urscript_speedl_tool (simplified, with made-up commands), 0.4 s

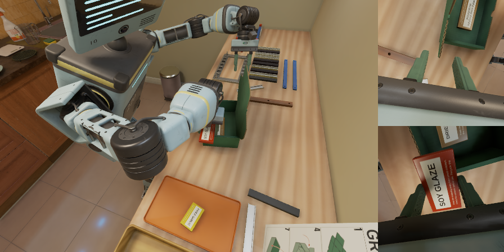R 40 566 468, -1 100 1, 98 1 -21, 58. L 214 456 743, -6 91 -42, -99 0 15, 44. Base. Camera 677, -5 75 66, 100 7 0

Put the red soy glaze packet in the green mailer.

right: speedl(in_tool([0.214, 0.072, 0.010, 0.01, 0.00, -0.12]), a=5)
right: rq_move(124)
left: speedl(in_tool([0.000, 0.000, 0.000, 0.00, 0.00, 0.00]), a=5)
left: rq_move(153)
set_base([0.000, 0.000, 0.000])
